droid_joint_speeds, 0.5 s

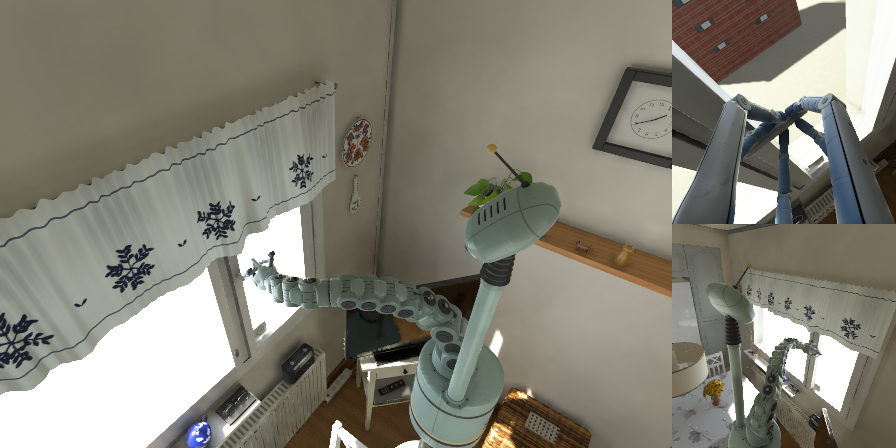R joints -20 18 -11 10 -51 19 -112, 789 213 1478, 85 -30 -43, -46 -6 -88, 18, tips 0 -3 186, 11 -4 189, 13 18 191, -12 16 192, -15 -5 192. Torso joints 424. Camera -158 887 2566, 49 -61 -61, -78 -62 -1

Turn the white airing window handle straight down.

[-0.02, 0.07, 0.03, -0.10, 0.00, 0.07, -0.15, 0.98, 0.000, -0.002, 0.001, 0.004, -0.004, 0.002, 0.000, 0.002, 0.000, 0.000, 0.000, 0.000, -0.002, 0.002, 0.000, 0.000]
